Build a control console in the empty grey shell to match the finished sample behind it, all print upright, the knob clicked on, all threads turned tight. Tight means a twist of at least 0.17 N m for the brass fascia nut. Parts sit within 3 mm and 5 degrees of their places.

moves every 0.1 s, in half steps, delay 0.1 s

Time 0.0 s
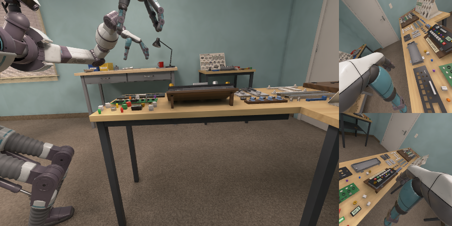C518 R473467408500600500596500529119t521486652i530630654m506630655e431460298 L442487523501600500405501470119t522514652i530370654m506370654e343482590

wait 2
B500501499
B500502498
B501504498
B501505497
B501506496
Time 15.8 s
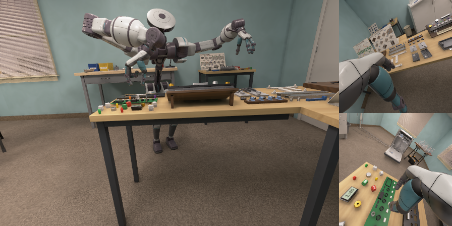C518 R449524464497600500400497508027t521525653i522591655m509554593e384442513 L646487583500600499468501595119t522514652i530370654m506370654e627457719

R479566471
R483570473498502501500
R488560481
R496540493e504516495
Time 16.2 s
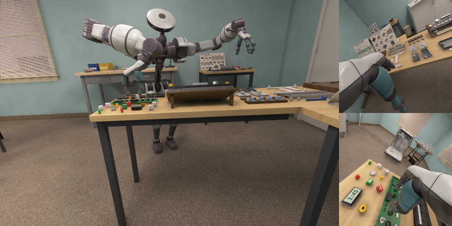C518 R445538458496600501401496509027t521525653i522591655m509554593e385449511 L646487583500600499468501595119t522514652i530370654m506370654e627457719

R499520498e500502500
hold
hold
hold
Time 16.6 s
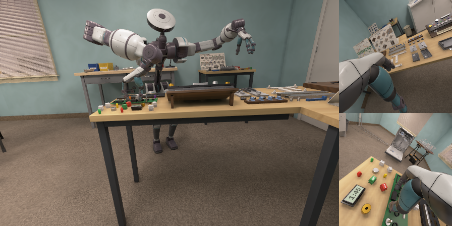C518 R445544457496600500401496509027t521525653i522591655m509554593e386451510 L646487583500600499468501595119t522514652i530370654m506370654e627457719

hold
R500502500
R500504500
R500506500
R500508500
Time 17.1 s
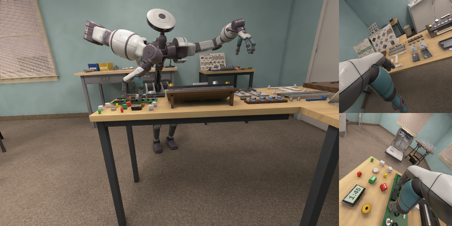C518 R445544457496600500401496509027t521525653i522591655m509554593e386451510 L646487583500600499468501595119t522514652i530370654m506370654e627457719

R500508500
R500500500
hold
hold
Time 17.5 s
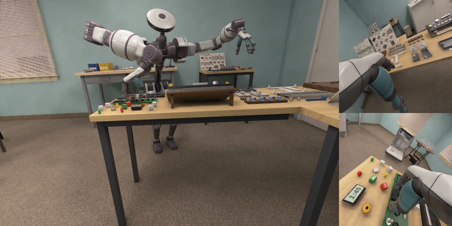C518 R445544457497600500401497509027t521525653i522591655m509554593e386452510 L646487583500600499468501595119t522514652i530370654m506370654e627457719

hold
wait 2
Rt500503500i500497500
Rt500505500i500494500
R498500501t500505500
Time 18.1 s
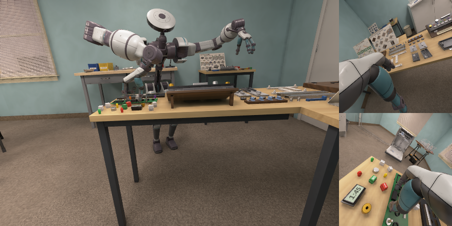C518 R445544457496600500401496509025t521526653i522589655m509554593e386452510 L646487583500600499468501595119t522514652i530370654m506370654e627457719

Rt500505500i501494500
Rt500504500i501494500
Rt500504500i501494500
Rt500504500i500499500
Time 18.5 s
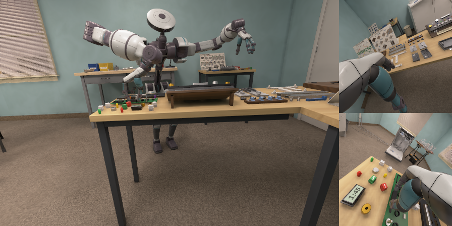C518 R445544457496600500401496509017t521531653i523583655m509554593e386452510 L646487583500600499468501595119t522514652i530370654m506370654e627457719

Rt500503499i500496499
Rt501513497i502485496m500500497
Rt502523493i504475492m500499496
Rt503528491i505471490
Rt503528491m500500496
Rt503529491i505472490m500500496
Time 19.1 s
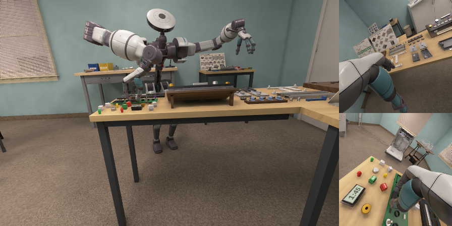C518 R445544457496600500401496509013t521534653i523580655m509554590e386452510 L646487583500600499468501595119t522514652i530370654m506370654e627457719

Rm500500496
Rm500500496
R500494500
R500482500m500500496
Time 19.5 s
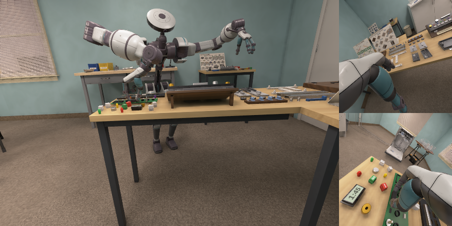C518 R445544457496600500401496509012t521534653i524580655m509554584e386452510 L646487583500600499468501595119t522514652i530370654m506370654e627457719

R501464502
R504440502m500500497
R516424507
R545426519497500499500m500501498
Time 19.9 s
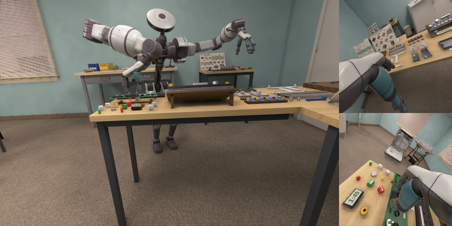C518 R445535458497600500401497510012t521534653i524580655m509554580e385449511 L646487583500600499468501595119t522514652i530370654m506370654e627457719

R572444532e551454494
R591472540e575446491
R600492543498500501500e583466486
R601500545e579488483
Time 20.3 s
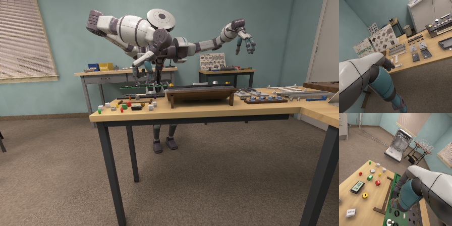C518 R462525465497600498401497510013t521534653i525580655m509555579e394439510 L646487583500600500468500595119t522514652i530370654m506370654e627457719

R601502545498498501500e580494485
R601500545497498499500e582494488
R601500545t505529491m500501500e593472498
R601498545497500499500e599466504
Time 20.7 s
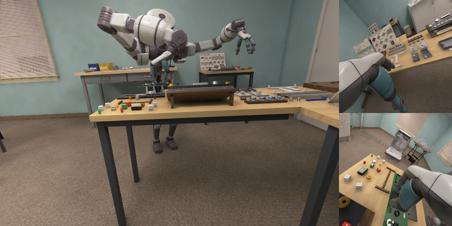C518 R484525474496600495400497509013t521534653i525580655m509555579e412437507 L646487583500600500468500595119t522514652i530370654m506370654e627457719

R601498545e594484503
R600502546499500498500e590504500
R600500543499500498500e588504504
R600500543497500499500e588504508
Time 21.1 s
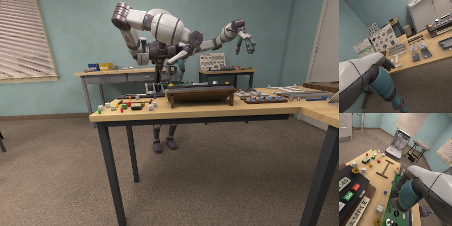C518 R504525483496600493400497509013t522534653i524580655m509556579e433433508 L646487583500600500468500595119t522514652i530370654m506370654e627457719

R601500545497498499500e592510511
R600508546e594514514
R587518540499500498500
R559536527
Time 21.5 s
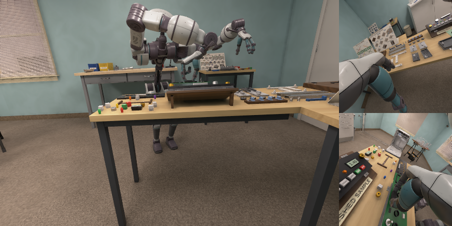C518 R528526493496600491400496508013t522534653i524580655m509556579e454435510 L646487583500600500468500595119t522514652i530370654m506370654e627457719

R530544514
R509534504
R502516499
hold
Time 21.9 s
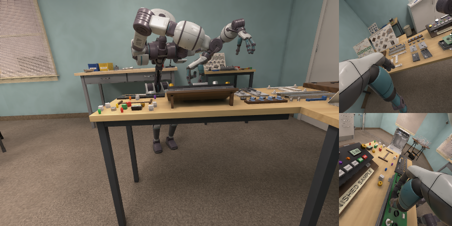C518 R534534495496600491400497509013t522534653i524580655m509556579e463441511 L646487583500600500468500595119t522514652i530370654m506370654e627457719

hold
hold
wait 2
R498504501
R498508501500502500500
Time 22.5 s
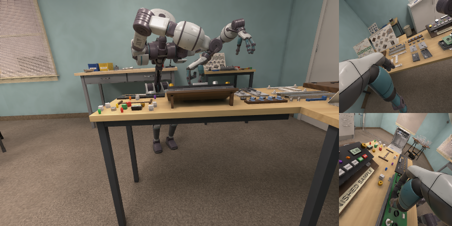C518 R534534496497600491400497509013t522534653i524580655m509556579e463441511 L646487583500600499468501595119t522514652i530370654m506370654e627457719

R497510499498504501500
R497510499
R498510501500502500500
R500510500
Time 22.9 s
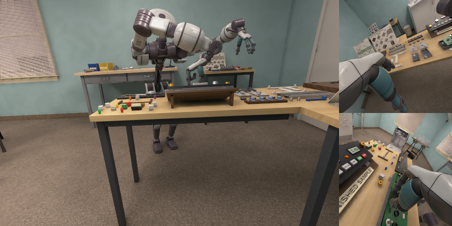C518 R534536496496599490401497510013t522534653i524580655m509556579e463442510 L646487583500600499468501595119t522514652i530370654m506370654e627457719

R500510500
R500512500
R499510503
R500508504
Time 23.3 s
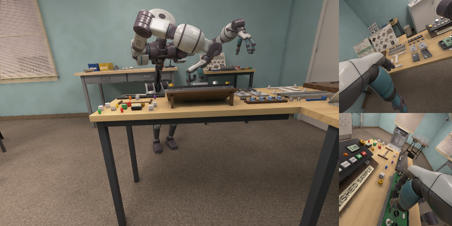C518 R534539496496599491401497511013t522534653i524580655m509556579e463444510 L646487583500600499468501595119t522514652i530370654m506370654e627457719

R499504506503500501500
R499502506504500500500
R501504502507500500500
R501508497509500499500
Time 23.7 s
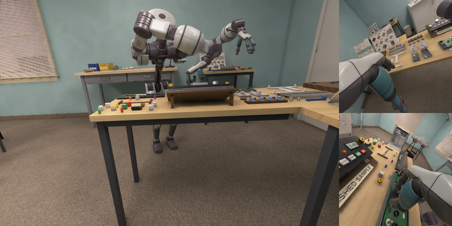C518 R534540497496600492401497511013t522534653i524580655m509556579e463445510 L646487583500600499468501595119t522514652i530370654m506370654e627457719

R500510496512500500500
R500508493514500500500
R500508493513500499500
R500510496512500500500
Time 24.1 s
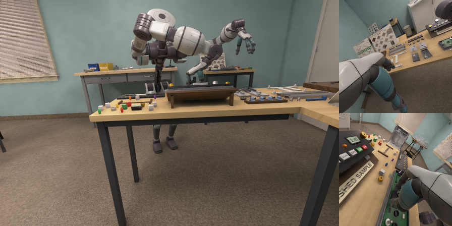C518 R534542496496600501401496510013t522534653i525580655m509556579e463448509 L646487583500600499468501595119t522514652i530370654m506370654e627457719

R500508496
R501506497
R500506500
R500506500
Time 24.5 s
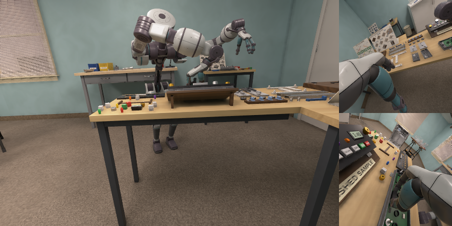C518 R534544496496600506401495510013t522534653i525580655m509556579e463451508 L646487583500600499468501595119t522514652i530370654m506370654e627457719

R500506500
R500506500t505529490
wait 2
R500500500500500500500
hold
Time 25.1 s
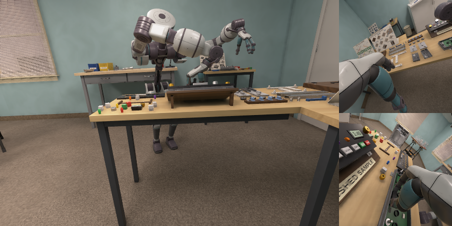C518 R534545496496600506401496510013t522535653i525580655m509556579e463451508 L646487583500600499468501595119t522514652i530370654m506370654e627457719

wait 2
Rt503517496i502482495
Rt500503499i500497499
Rt500499500i500501500
hold
Rt500499500
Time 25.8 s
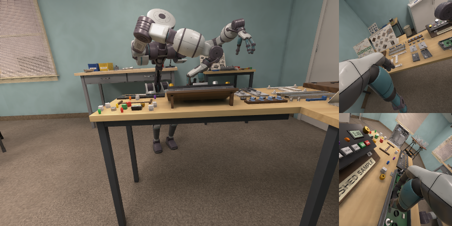C518 R534545496496600506401496510015t522533653i524582655m509556579e463451508 L646487583500600499468501595119t522514652i530370654m506370654e627457719

Ri500501500
Rt501496500i500504500
Rt500496500i499505500m500499506
Rt499496500i498504500m500498509
Rt499497500m500498509
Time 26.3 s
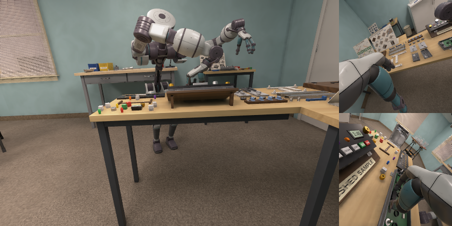C518 R534545496496600506401496510021t523529653i524586655m509555582e463451508 L646487583500600499468501595119t522514652i530370654m506370654e627457719

R500498500t499498500i499500499m500500507
R500488500501500502500m500500503
R504478495500486500500t499501500m500500503
R514470484496452493500m500500503
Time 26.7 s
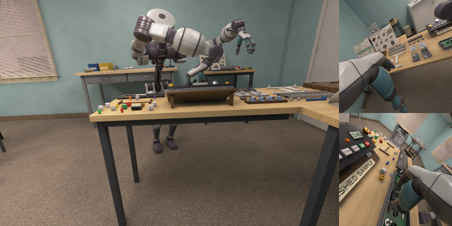C518 R534543495496600506401495509023t522527653i523587654m509554590e463451508 L646487583500600499468501595119t522514652i530370654m506370654e627457719

R518472479492434491500t500502500
R515480483492450495500
R510492489496474498500
R506500494499490498500
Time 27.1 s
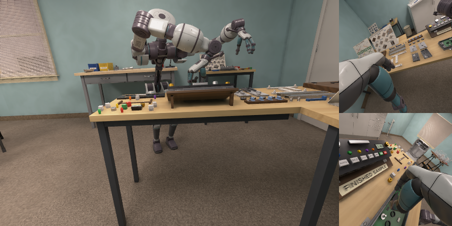C518 R537538492499600501404499472021t521529653i523587654m509554593e461444509 L646487583500600499468501595119t522514652i530370654m506370654e627457719

hold
hold
hold
R500486500t500502500i500499500
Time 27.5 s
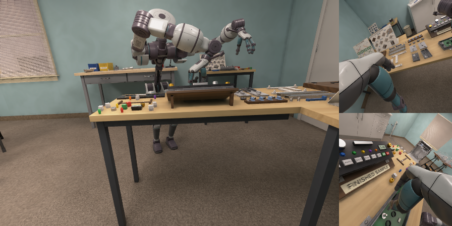C518 R538538491499600501405500470021t521529653i523587654m509554593e461444509 L646487583500600499468501595119t522514652i530370654m506370654e627457719

R500472500t500504500i500497500e499478506
R497448499t500504500
R490432492i500497500
R463432471498500501500i500499500
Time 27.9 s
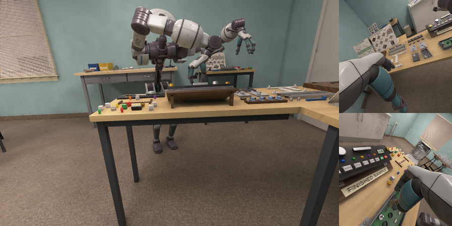C518 R537530491500600501405500470016t521533653i523585654m509554593e460440510 L646487583500600499468501595119t522514652i530370654m506370654e627457719

R435446446t501510498i502490498m500500497
R415470428t500501500i500499500m500501500e422474492
R406490422501498502500t500506499i500495499m500500499
R403500421499498503500t501513497i502489497m500500497
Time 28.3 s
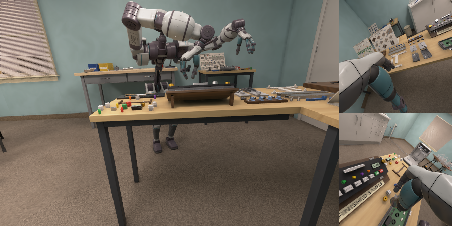C518 R522520479499600500405499470009t522538652i524580654m509554592e447433509 L646487583500600499468501595119t522514652i530370654m506370654e627457719

R403500421t500496501i500502501m500500501
R402498420497500502500i499506502
R402500420t499489502e431498499
R405500420497498502500e434498501
